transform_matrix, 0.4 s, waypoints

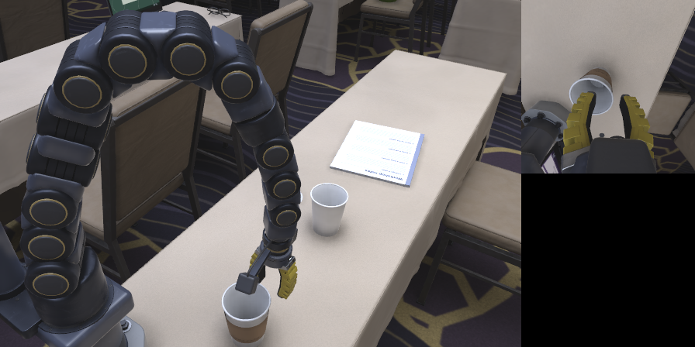R 222 -203 906, 1 9 -100, 0 -100 -9, 34. Camera -185 -460 1483, 66 45 -60, 56 -83 0
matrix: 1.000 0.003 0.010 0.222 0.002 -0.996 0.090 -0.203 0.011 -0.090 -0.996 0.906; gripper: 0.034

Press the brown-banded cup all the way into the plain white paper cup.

matrix: 1.000 0.003 0.008 0.196 0.002 -0.996 0.092 -0.207 0.008 -0.092 -0.996 0.906; gripper: 0.032
